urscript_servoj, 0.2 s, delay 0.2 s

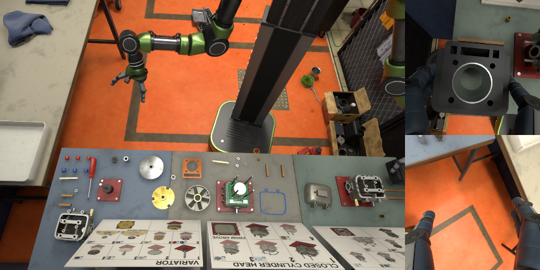R joints 62 6 97 28 -107 32, 363 -611 188, 34 -39 -86, -14 -92 36, 126, tips 0 -75 146, 12 74 147, -12 74 147. L joints 78 27 50 40 -103 18, 315 697 100, 45 13 -88, 27 -96 0, 108, tips 0 63 146, 12 -62 147, -12 -62 147. Torso joints 792. Base. Camera 861 -149 1080, -40 -8 -91, -29 96 4
servoj([1.0864, 0.1081, 1.6892, 0.4884, -1.8756, 0.5521]) # right
rq_move(0) # right
set_thumb([0.000, -0.075, 0.146]) # right
set_index([0.012, 0.074, 0.147]) # right
set_middle([-0.012, 0.074, 0.147]) # right
servoj([1.3537, 0.4641, 0.8718, 0.6899, -1.8000, 0.3084]) # left
rq_move(36) # left
set_thumb([0.000, 0.063, 0.146]) # left
set_index([0.012, -0.062, 0.147]) # left
set_middle([-0.012, -0.062, 0.147]) # left
set_torso([0.792])
set_base([0.000, 0.000, 0.0000])

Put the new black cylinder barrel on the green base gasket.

servoj([1.0885, 0.1098, 1.6840, 0.4887, -1.8740, 0.5491]) # right
servoj([1.3524, 0.3806, 1.0920, 0.7401, -1.8542, 0.4572]) # left
rq_move(66) # left
set_thumb([0.000, 0.031, 0.148]) # left
set_index([0.012, -0.033, 0.148]) # left
set_middle([-0.012, -0.032, 0.148]) # left
set_base([0.000, 0.000, 0.0001])
